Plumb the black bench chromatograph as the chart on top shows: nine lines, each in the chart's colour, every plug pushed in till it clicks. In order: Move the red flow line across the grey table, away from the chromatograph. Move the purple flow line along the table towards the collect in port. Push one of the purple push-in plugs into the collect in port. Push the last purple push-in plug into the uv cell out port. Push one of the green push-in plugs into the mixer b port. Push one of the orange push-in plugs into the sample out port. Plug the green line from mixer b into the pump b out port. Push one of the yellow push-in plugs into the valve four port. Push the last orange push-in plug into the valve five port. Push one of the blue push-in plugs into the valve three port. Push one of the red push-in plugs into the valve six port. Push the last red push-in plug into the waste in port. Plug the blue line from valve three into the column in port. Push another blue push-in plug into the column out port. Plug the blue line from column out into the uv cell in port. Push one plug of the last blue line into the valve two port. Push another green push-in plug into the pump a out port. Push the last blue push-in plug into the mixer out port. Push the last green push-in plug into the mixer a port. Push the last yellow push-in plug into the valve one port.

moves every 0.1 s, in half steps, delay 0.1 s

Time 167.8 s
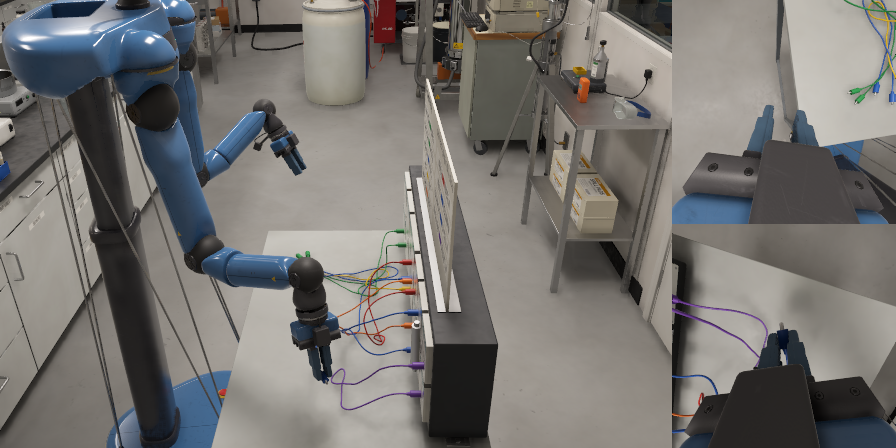C529 R490743519514596475413500451013e417702581 L466725745547587484466501406028e386706703

R574452514499420493500
R575454516497422490500
R581456514494422487500
R588460513491426486500
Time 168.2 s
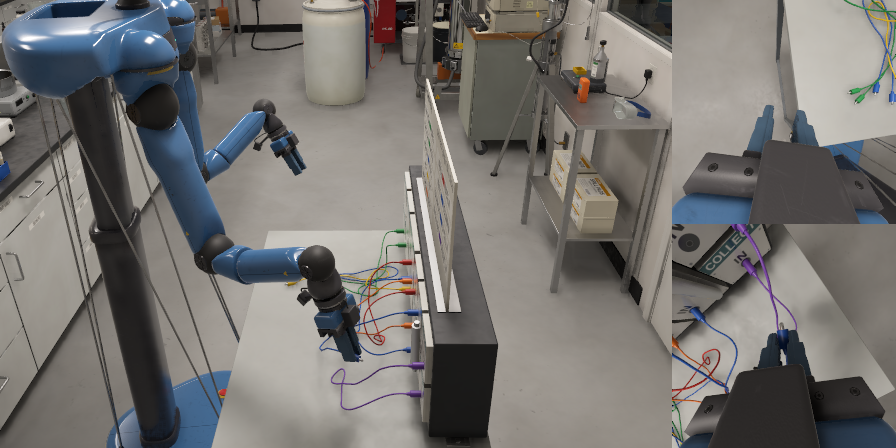C529 R506732522532594488457503410013e424699575 L466725745547587484466501406028e386706703

R596478509493442488500
R596498506494462492500
R574510501496482495500
R544514500
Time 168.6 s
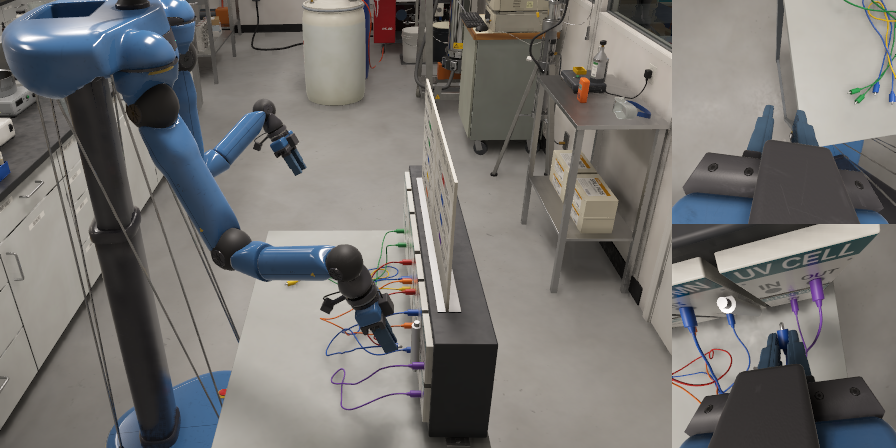C529 R527729524542591498495500400013e436692569 L466725745547587484466501406028e386706703

R517508499
hold
R497500500500500500500
hold
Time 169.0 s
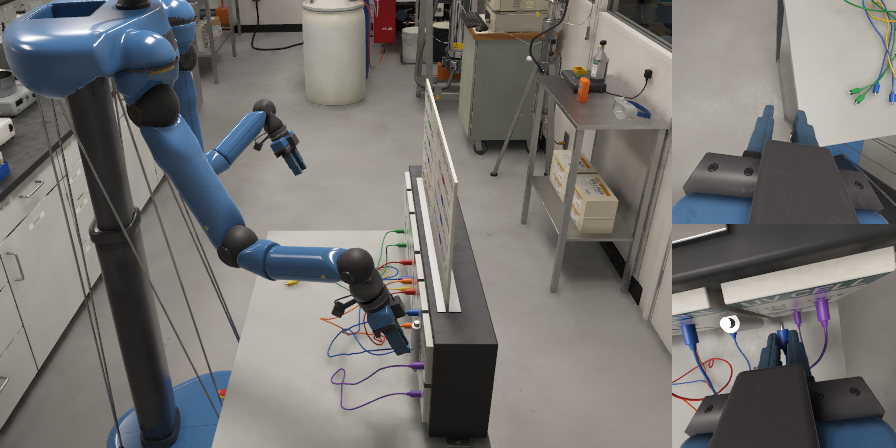C529 R531730524542591498496500400013e440690568 L466725745547587484466501406028e386706703

hold
R508502501499500498500
R516502500500500497500
R517500499
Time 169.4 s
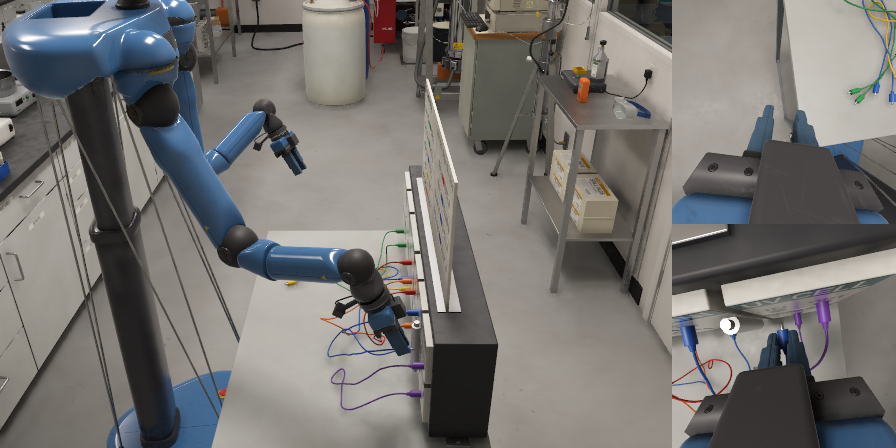C529 R532731524543590498496500400013e440690568 L466725745547587484466501406028e386706703

R517498499
R518498500498500501500
R521498501500500503500
R524500498501500504500
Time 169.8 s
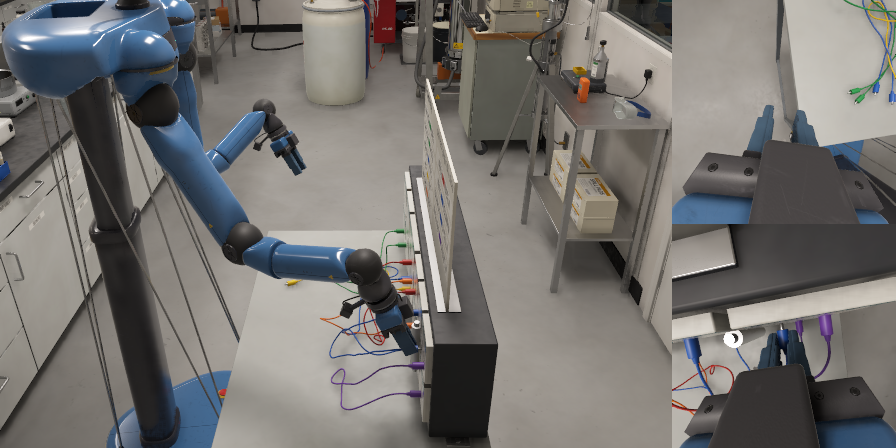C529 R536731524542591498496500400013e443687567 L466725745547587484466501406028e386706703

R529500497500500503500
R526500497
R520500496
hold
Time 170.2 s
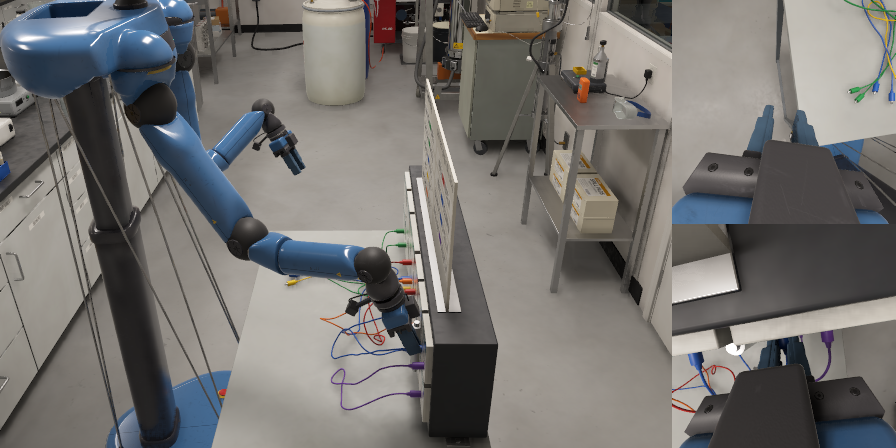C529 R538731524539592499496500400013e447684565 L465725745547587484466501406028e386706703

hold
R510500497
R503500497499500496514
R502500499
R504500499499500498500
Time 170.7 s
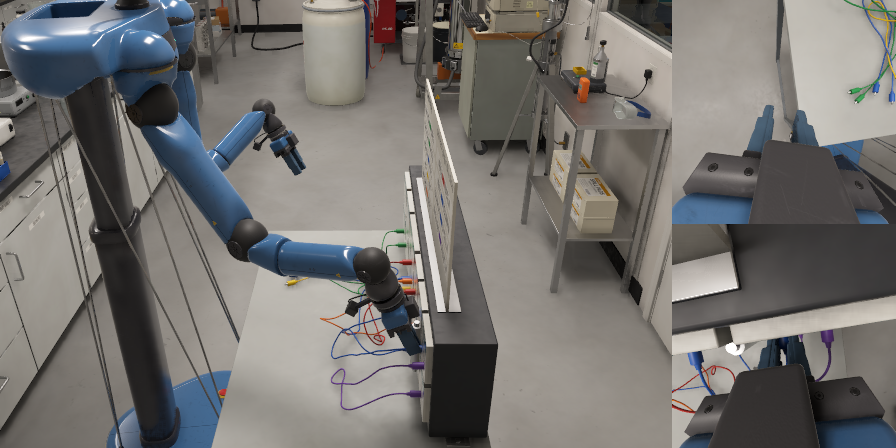C529 R538731524540592499496500400013e447685566 L466725745547587484467501406028e386706703

R504500499
hold
hold
R497498497
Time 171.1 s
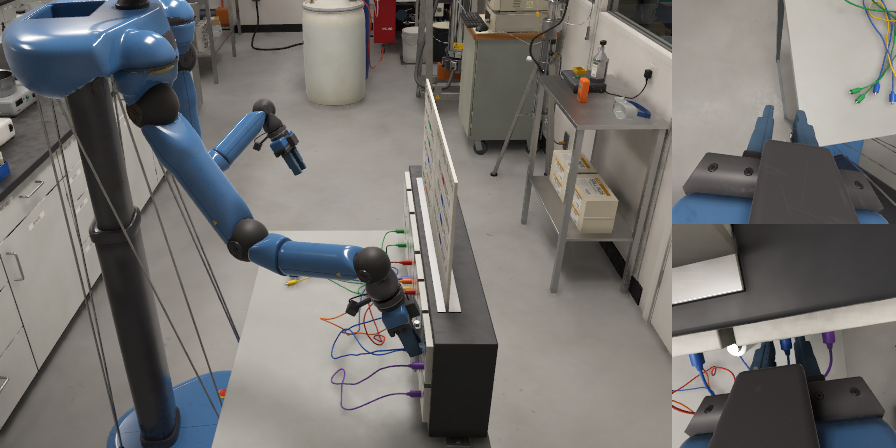C529 R538731524540592498496500400027e447685566 L466725745547587484467501406028e386706703

R485488497
R464476504499498498500
R437454521495492497500
R416442543489480496500
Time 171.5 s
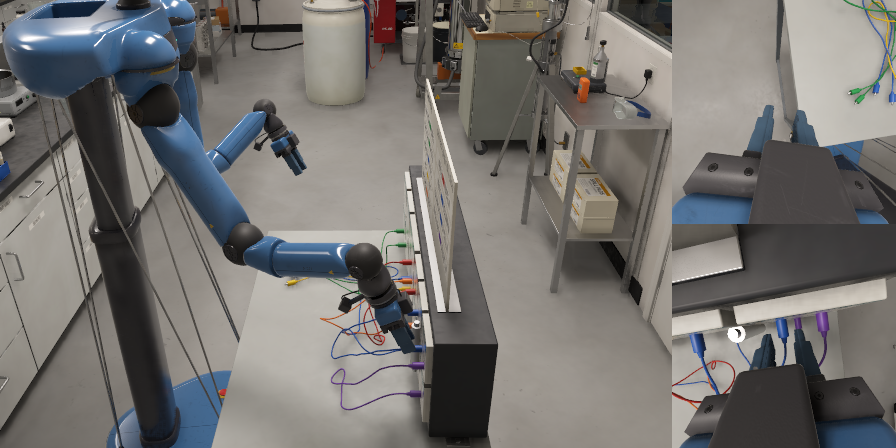C529 R533727524541591498498499400027e443687567 L466725744547587484466501406028e386706703

R420450582483462496500
R436466617478446495500
R448484636475436498500
R456498642476432502500
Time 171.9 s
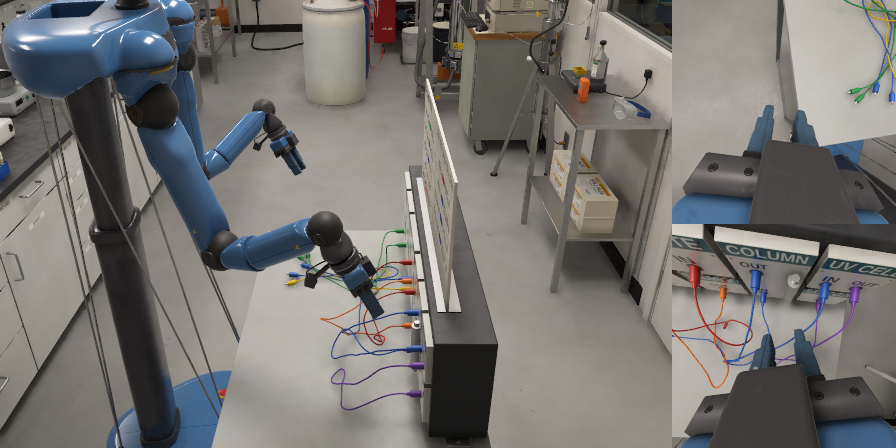C529 R516717544546589499529484406027e428698578 L466725745547587484467501406028e386706703

R458510644480430504500
R455516643483430504500
R452520643484428506500
R450524644484426506500
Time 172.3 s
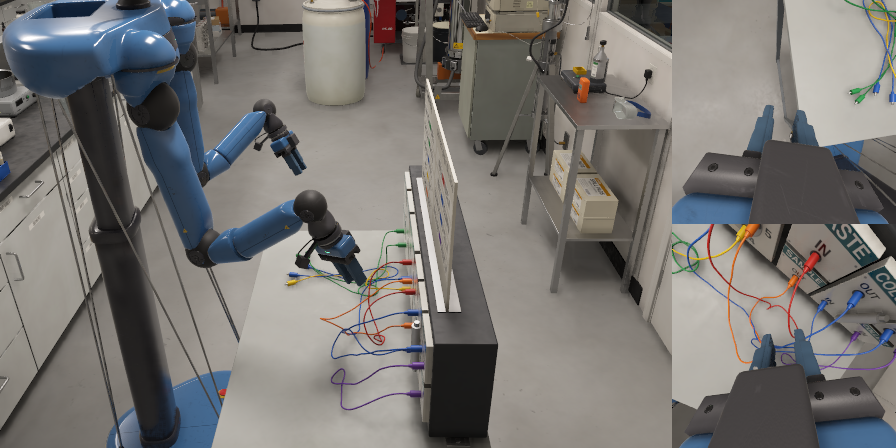C529 R506719576542590507572472437027e415704590 L466725745547587484466501406028e386706703

R446528643485424507500
R444532639486422509500
R441536636488420510500
R439540633489416512500
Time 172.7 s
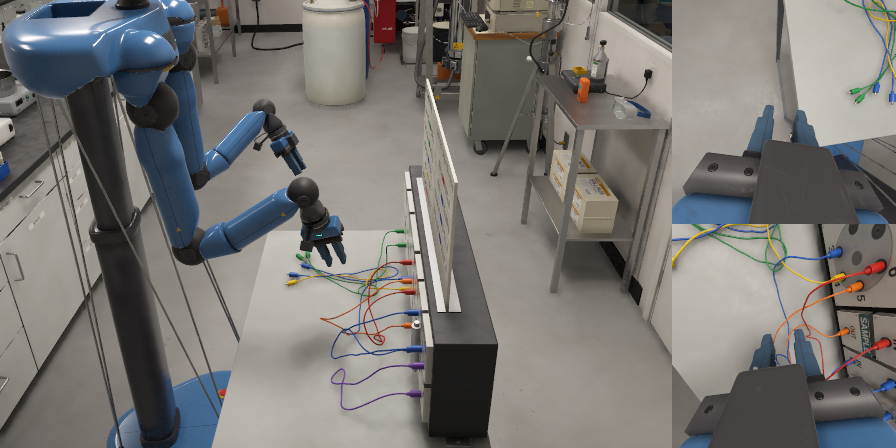C529 R494725607530594517595471490027e406705596 L466725745547587484466501406028e386706703

R434546627490414513500
R431548621490414513500
R433552614491414515500
R436558607494414518500
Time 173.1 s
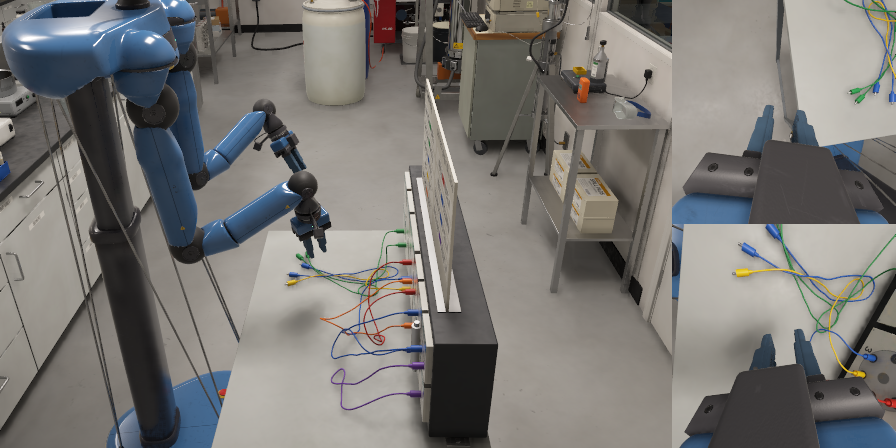C529 R480735634508598521583482553027e404705598 L466725745547587484466501406028e386706703

R438566598496414524500
R443570585497418531500
R454572567502432540500
R465568549506450545500
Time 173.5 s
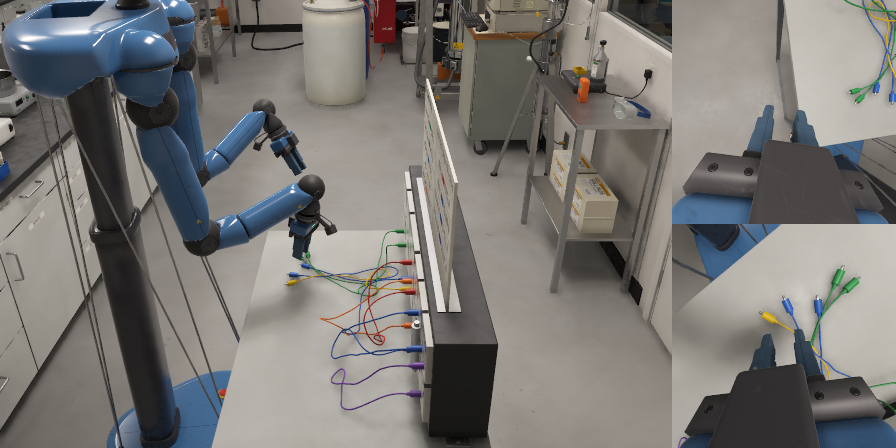C529 R467750654476596512538497592027e411704604 L466725745547587484467501406028e386706703

R480548529506472536500
R492528512508488525500
R497512503506498513500
hold
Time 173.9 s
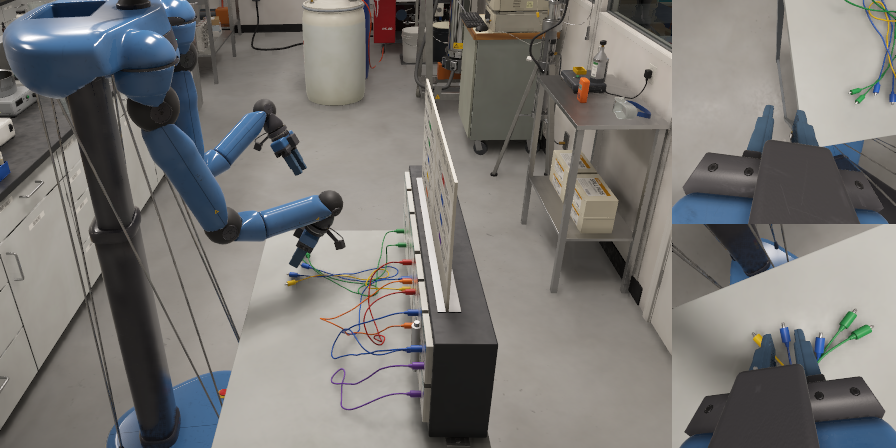C529 R463760659451587510520500598027e423700612 L466725745547587484466501406028e386706703

R497500500500500500500
hold
R500502500
R498514501500498500500
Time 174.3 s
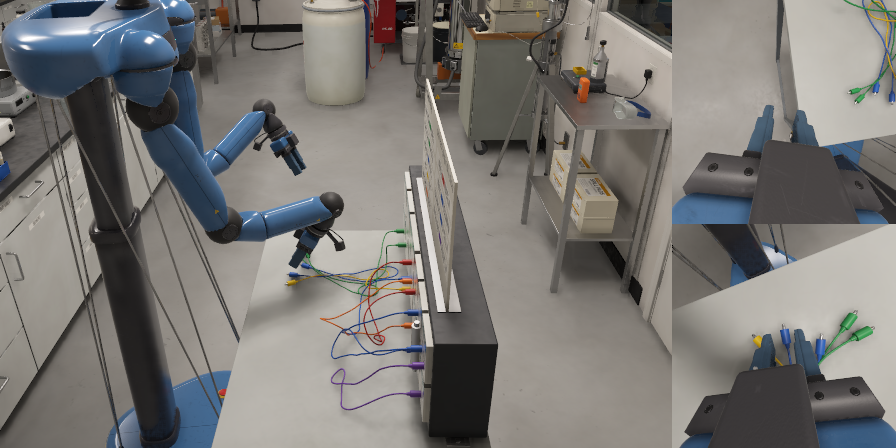C529 R463760659451587510520500598027e424700612 L466725745547587484466501406028e386706703

R493528501
R493536501500498500500
R497540500
R500534500
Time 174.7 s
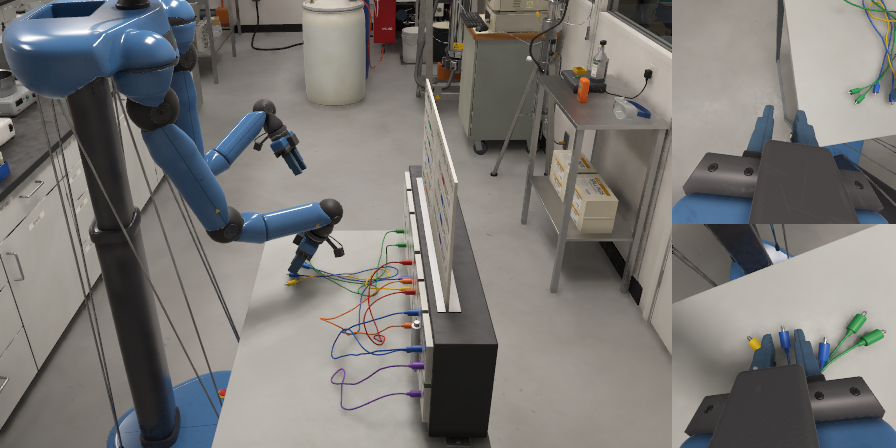C529 R462767659450586509519500598027e424700613 L466725745547587484466501406028e386706703

R500524500499500498472
hold
R500502500
hold
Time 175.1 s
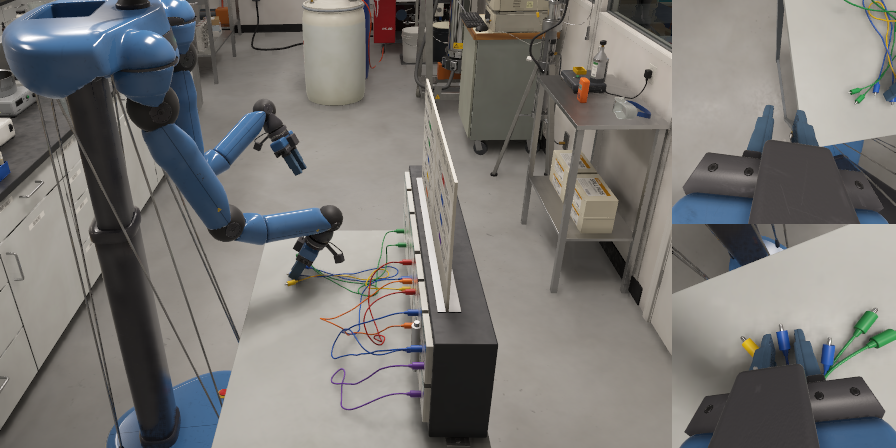C529 R462771660451587509519501598027e425699614 L466725745547587484466501406028e386706703

R499500498
hold
R500498500502500499500
R500484500499500493500
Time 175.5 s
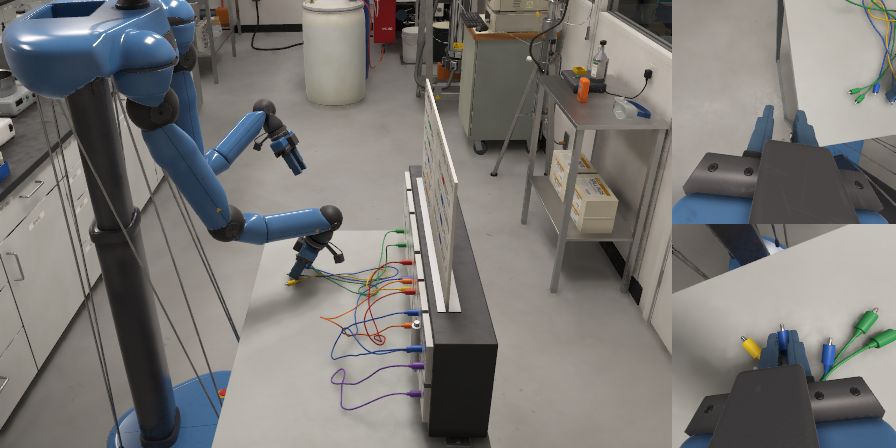C529 R462771659451587509519500598013e425699614 L466725745547587484466501406028e386706703

R503466497496502485500
R512446495488516473500
R523432494482536466500
R536442491482558468500
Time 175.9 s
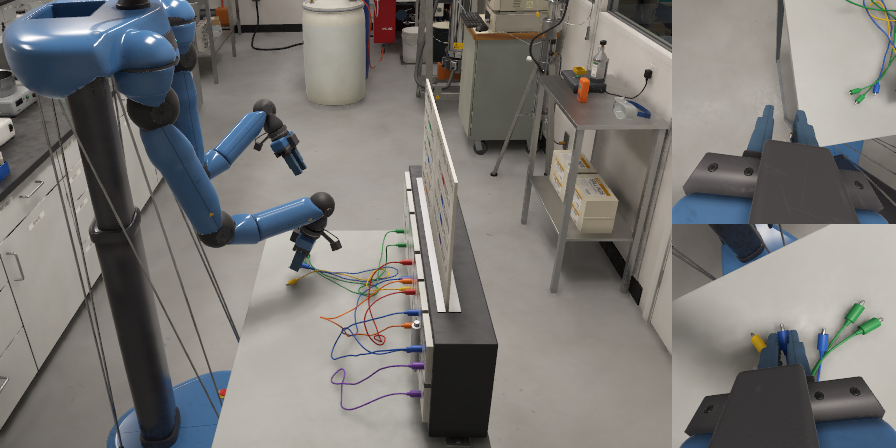C529 R464762659466594507528503596013e419702611 L466725745547587484466501406028e386706703

R547460487484574474500
R554472484487582477500
R556478483491584479500
R556482480495584481500
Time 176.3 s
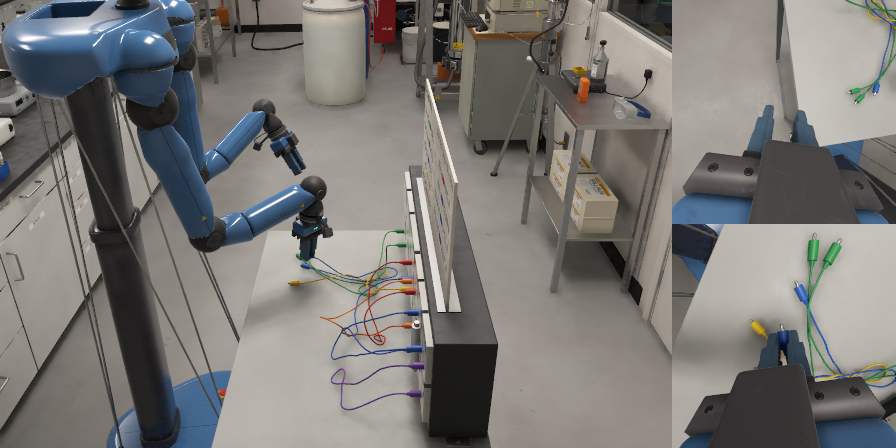C529 R474753656490599508576502565013e414703607 L466725745547587484466501406028e386706703

R556482480499586483500
R556480477502586483500
R556480474504584483500
R558482473509584485500
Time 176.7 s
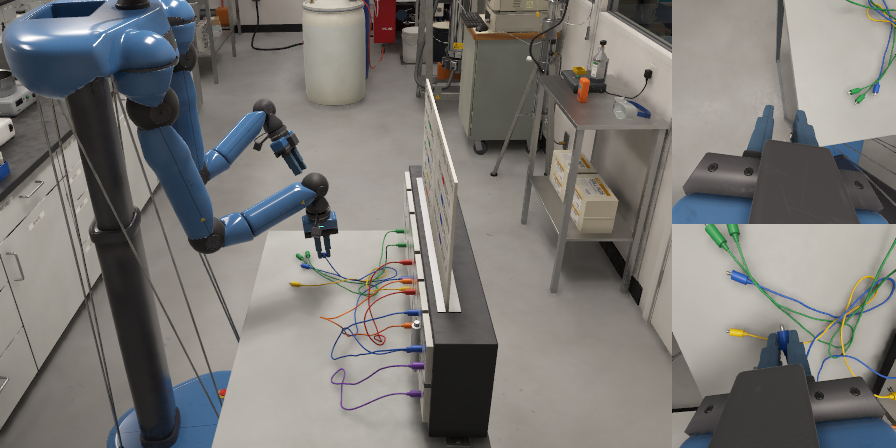C529 R489748650511599508599489496013e414704606 L466725745547587484466501406028e386706703

R558480473512584483500
R558480470514584483500
R559480467517584483500
R562478465519582482500
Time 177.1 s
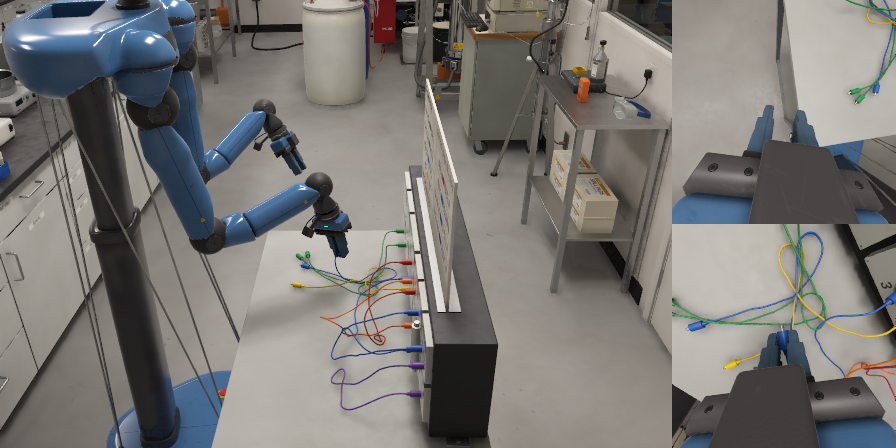C529 R501745644526596506579482442013e415703605 L466725745547587484466501406028e386706703

R564478465520582481500
R569478464525582480500
R575480462528576480500
R587492464526564481500
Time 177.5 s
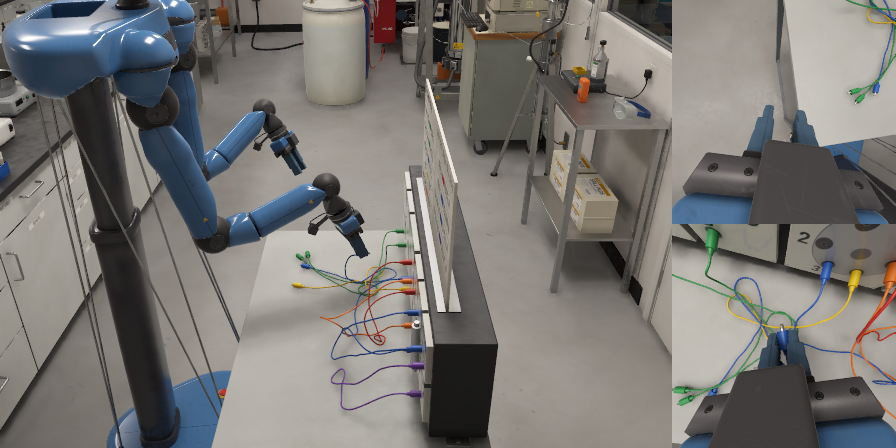C529 R516740636542591501527489404013e418703605 L466725745547587484466501406028e386706703

R594506472520548486500
R576512482511528491500
R549514493
R523510499
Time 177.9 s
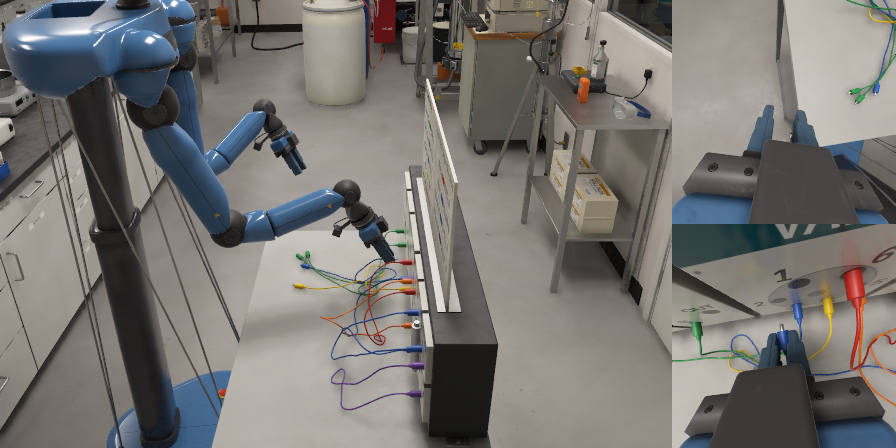C529 R533742631550586498496500400013e428700607 L466725745547587484466501406028e386706703

R506502501
hold
hold
hold
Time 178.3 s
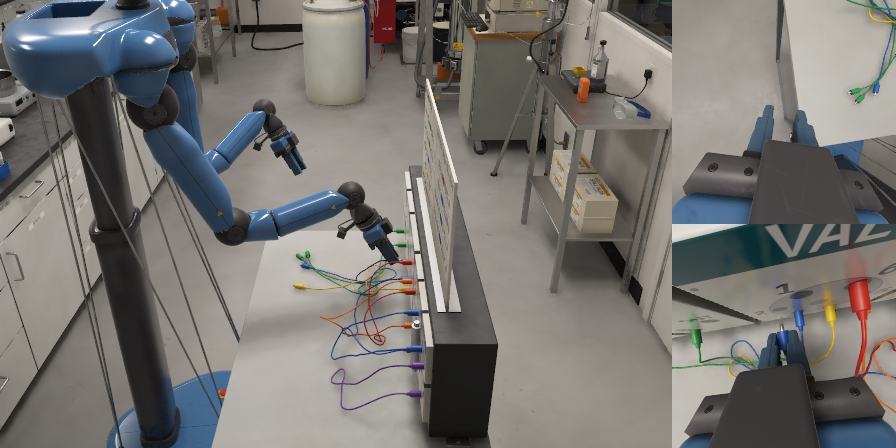C529 R535742631550586498496500400013e430699607 L466725745547587484466501406028e386706703

hold
R507502499
R513502497
R516500497
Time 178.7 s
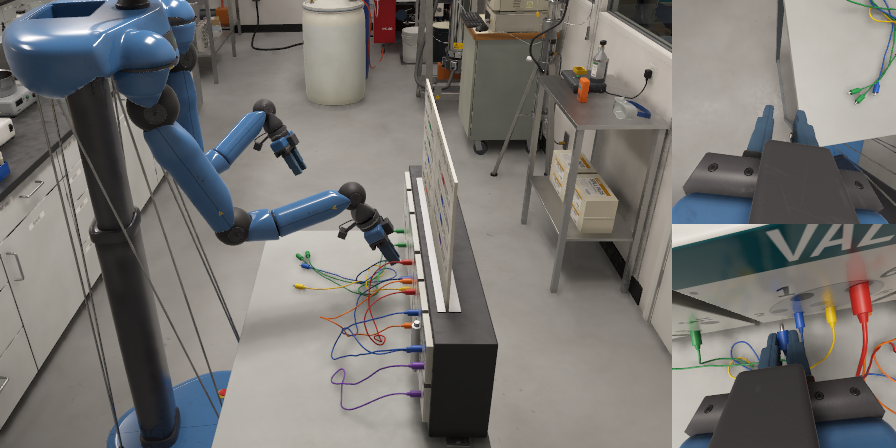C529 R536743631550586498496500400013e431698607 L466725745547587484466501406028e386706703

R517500499
R520498499501500502500
R523498499501500504500
R523498499
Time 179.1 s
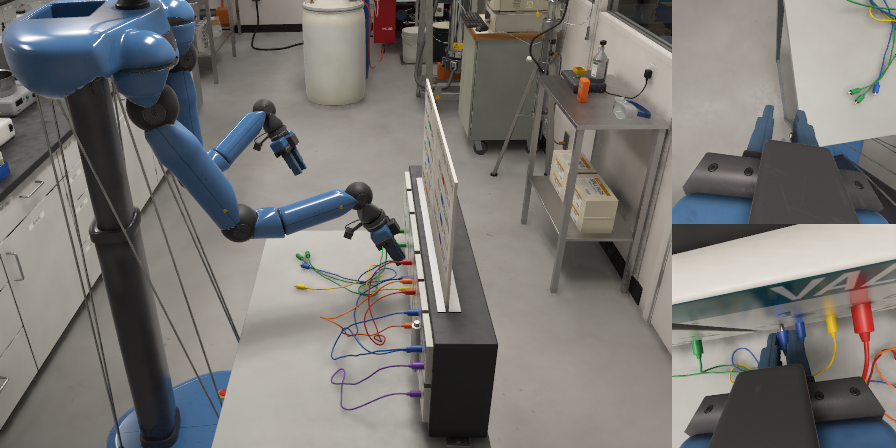C529 R540743631549587498496500400013e435697608 L466725745547587484466501406028e386706703

R527498498500500503500
R524498498
hold
hold
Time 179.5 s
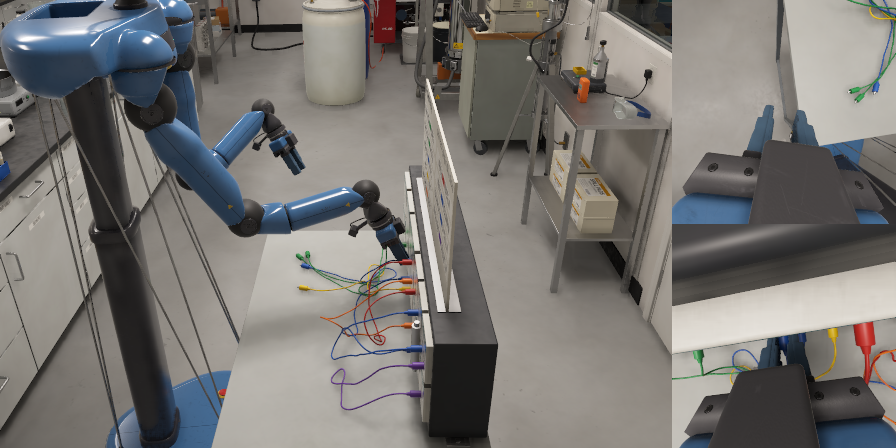C529 R542742631546589498496500400013e440694609 L465725745547587484466501406028e386706703

hold
hold
R509500498 L503506487495494507500
R504500499500500497514 L501514470490484513500
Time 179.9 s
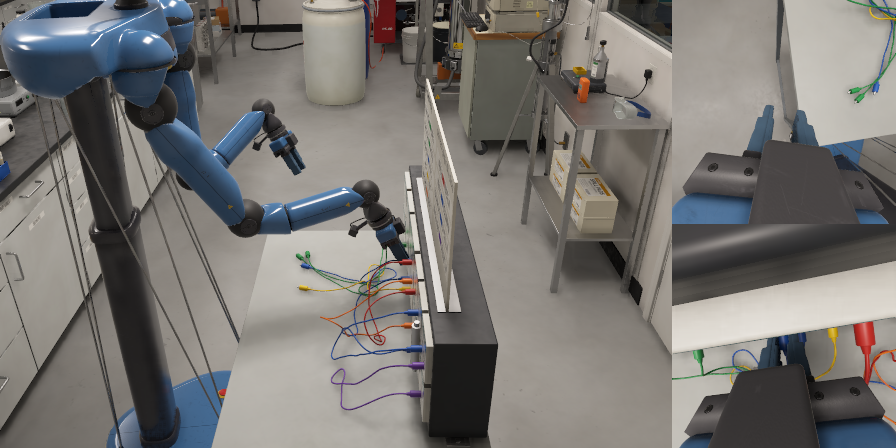C529 R542742631546589498496500400013e439694609 L465725744547587484467500406028e386706703

R502500499 L495524444484472521500
R500498500 L489532421479458531500
R486488499500500497500 L484540405481446539500
R466474497 L482546396484436544500
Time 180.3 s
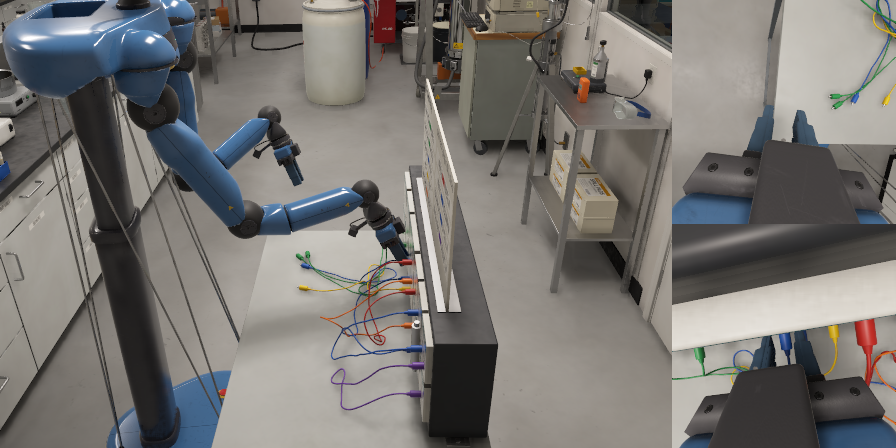C529 R542742631547588498496500400027e439695609 L464731730534593483495483402028e382706701

R435452497500498497500 L484546399492428543500
R408432493502492496500 L487542409499426540500
R396426471502482496500 L495540421507424533500
R397428447501474494500 L504538429516420526500
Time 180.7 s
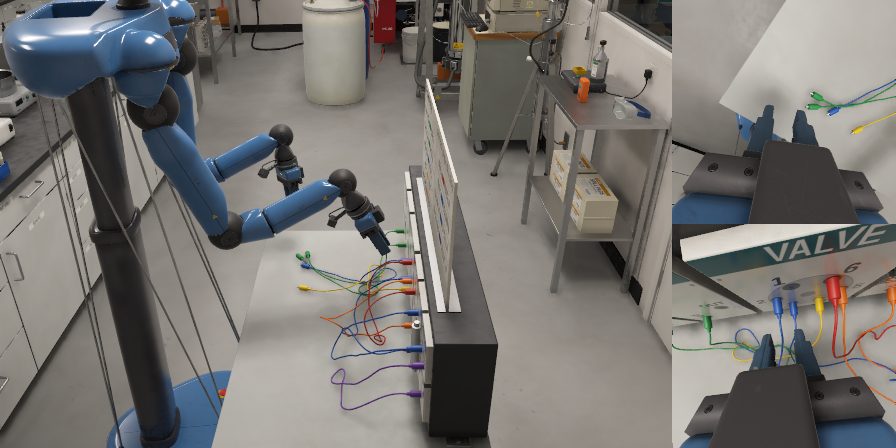C529 R526730629549587501501501400027e426700606 L461741709510599491552487415028e379705702

R404442424498470494500 L515536436522420518500
R410456406496468495500 L521534444526420510500
R414470392496470498500 L526532450530420501500
R419484386493474501500 L530530455533424493500
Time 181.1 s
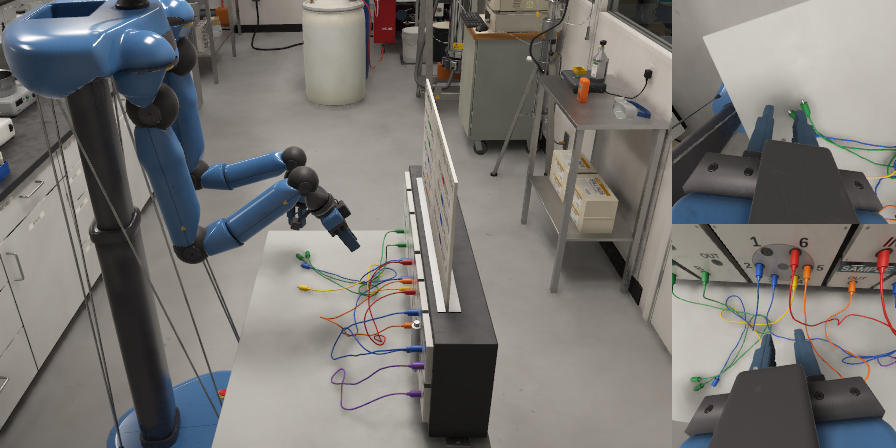C529 R505718611552585512524499403027e406705597 L465749695497599513592508461028e388706703

R425498380493478501500 L529532460535430489500
R430512377494480502500 L526534468534440485500
R440528383497480505500 L519532479527462488500
R452538397501480507500 L512526490518482493500
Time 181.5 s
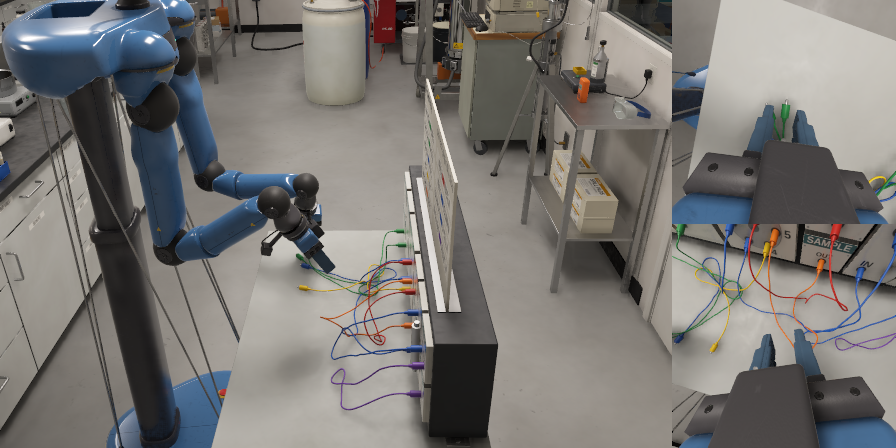C529 R489718584549586517540496408027e394706597 L471757687493593537599503511028e400705698

R469538427505482506500 L505514496507492496500
R485530460504488505500
R494516484501494502500 L500500500
R496504495
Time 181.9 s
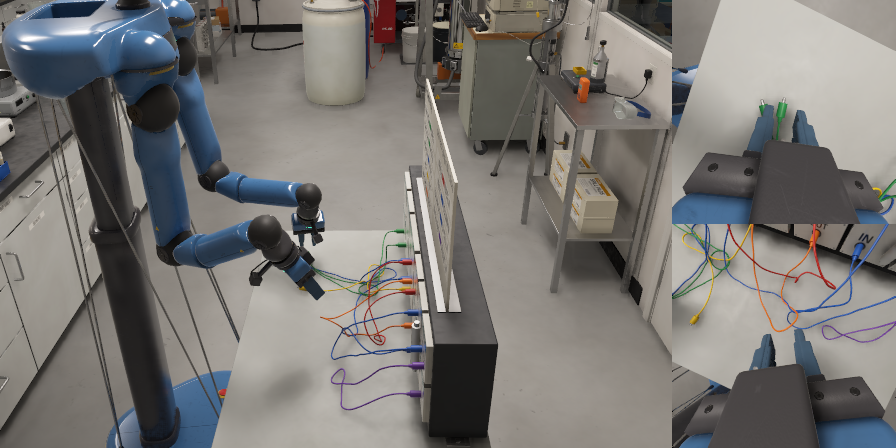C529 R483725571543587525550500414027e396706596 L472760686493591542599500517028e403704696

hold
hold
L498512510500504500492
L495528519502506499500
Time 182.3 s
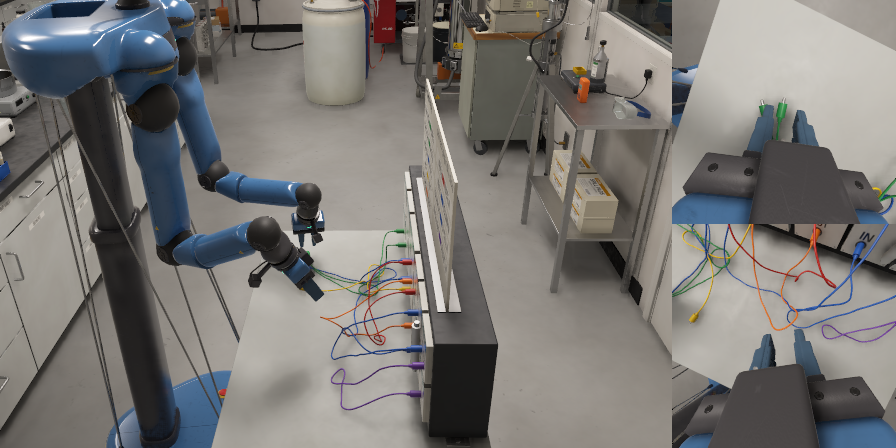C529 R483725570543586525551500414027e396706596 L472760687493591541599500516028e403704696

L494538518
L498542510500502500500
L500538503
L502526499500502500500
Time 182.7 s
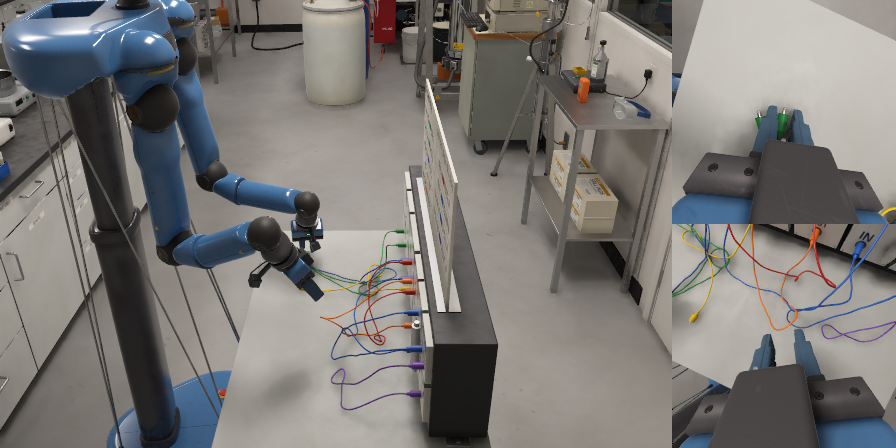C529 R483725570543587525551500414027e396706596 L471769690494591542599500514020e402704697

L503512487
R500500500 L502502477
L502500483
hold
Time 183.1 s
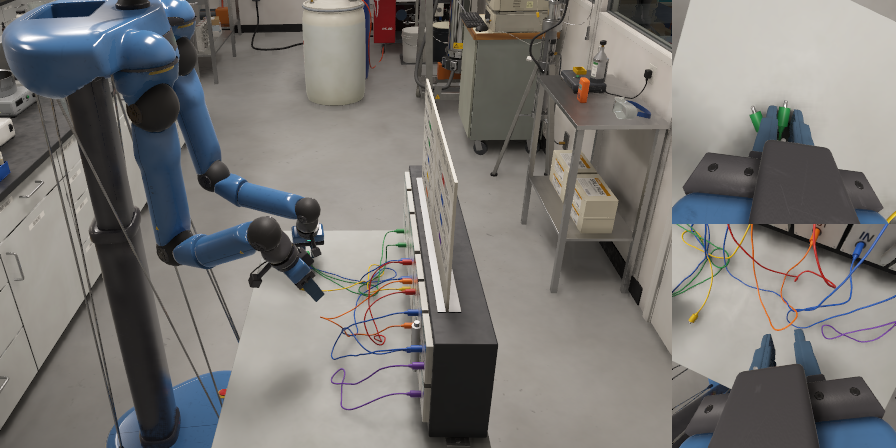C529 R483725570543587525551500414027e396706596 L471771687495590542599500513019e403704696

hold
hold
hold
hold
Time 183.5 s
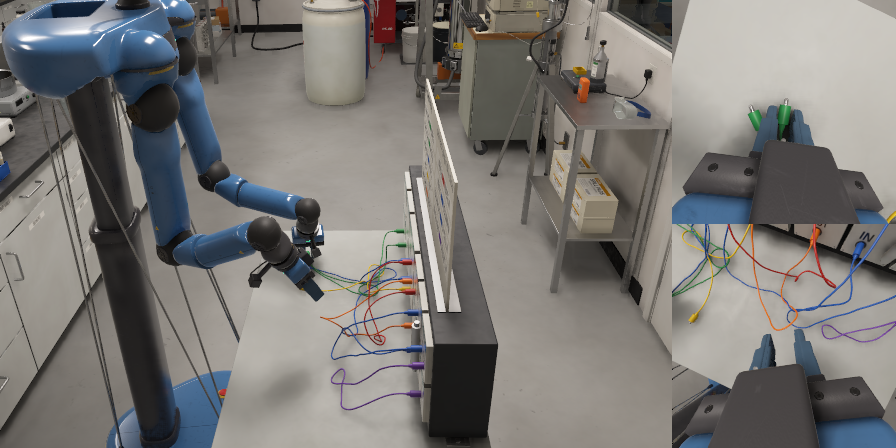C529 R483725571543587525551500414027e396706596 L471771687495590542599500513020e403704695

hold
hold
L498500501500500500480
hold
hold
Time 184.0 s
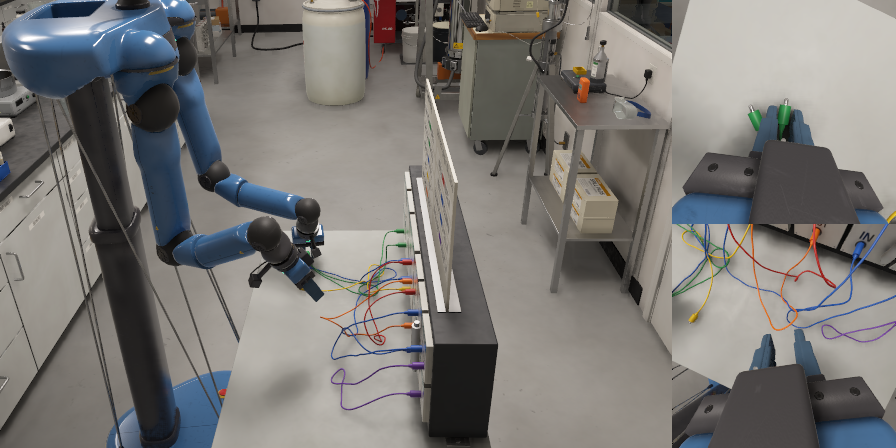C529 R483726570543587525551500414027e396706596 L471771687495590542599500513019e403704695

hold
L500496500
L501482502
L503462503500502500500
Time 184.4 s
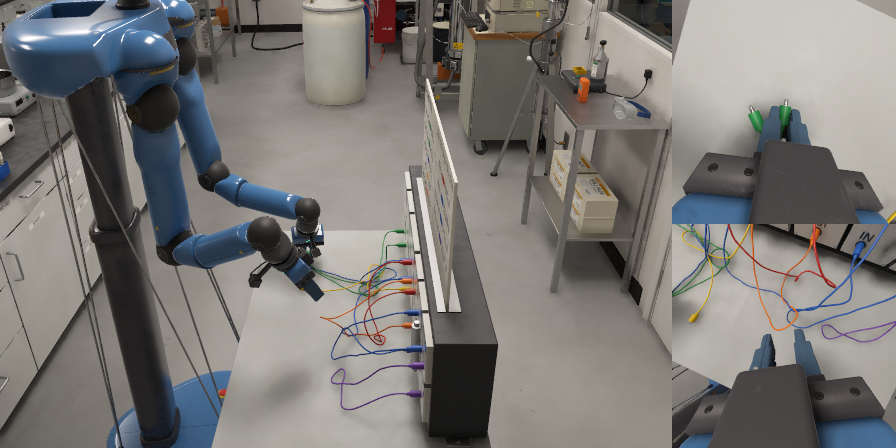C529 R483725570543587525551500414027e396706596 L471771687494590542599500513014e403704696

L511436501494514502500
L523416502489528506500
L542420504484548508500
L560434507478566508500
